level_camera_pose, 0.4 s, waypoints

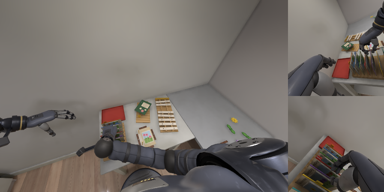R -208 614 218, -2 100 7, -29 -7 95, 13, tips 15 33 124, 24 60 125, 7 60 125, -10 40 67, -21 39 59. L -434 490 234, 23 97 8, -64 21 -74, 96, tips 15 12 123, 21 -106 124, 4 -106 125, -13 -107 122, -28 -104 102. Base. Camera 771, 0 74 68, 100 0 0
R448653304498600507471493595013t500500500i500500500m500500500r500500500l500500500 L391623309523597508436521426096t500500500i500500500m500500500r500500500l500500500 B500500500

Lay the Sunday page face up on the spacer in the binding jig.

R448666304498600507472493596013r500500499 L392623309
